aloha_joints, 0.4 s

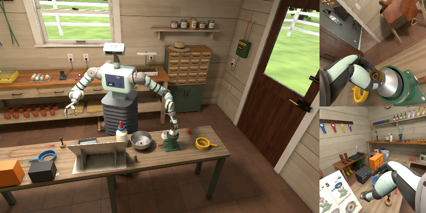R joints 22 42 -21 128 37 -95 140, 500 -214 340, 59 50 -63, 65 -76 0, 37, tips 13 5 105, 13 73 106, 5 37 62. L joints -21 53 30 106 62 -85 61, 297 621 226, -1 0 -100, -70 -71 1, 28, tips 14 -19 104, 17 -59 105, 4 -60 105. Torso joints 362. Base. Camera 1594 705 1274, -83 -14 -54, -20 98 5
[-0.367, 0.928, 0.515, 1.843, 1.080, -1.480, 1.068, 0.35, 0.014, -0.019, 0.104, 0.017, -0.059, 0.105, 0.004, -0.060, 0.105, 0.385, 0.735, -0.370, 2.227, 0.652, -1.661, 2.442, 0.45, 0.013, 0.005, 0.105, 0.013, 0.073, 0.106, 0.005, 0.037, 0.062, 0.362, 0.000, 0.000, 0.000]

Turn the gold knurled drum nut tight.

[-0.382, 1.006, 0.580, 1.565, 1.737, -1.310, -0.136, 0.16, 0.012, -0.036, 0.099, 0.017, -0.047, 0.102, 0.003, -0.053, 0.103, 0.385, 0.733, -0.372, 2.225, 0.650, -1.661, 2.442, 0.46, 0.013, 0.006, 0.105, 0.013, 0.073, 0.106, 0.005, 0.037, 0.062, 0.363, 0.000, 0.000, 0.000]
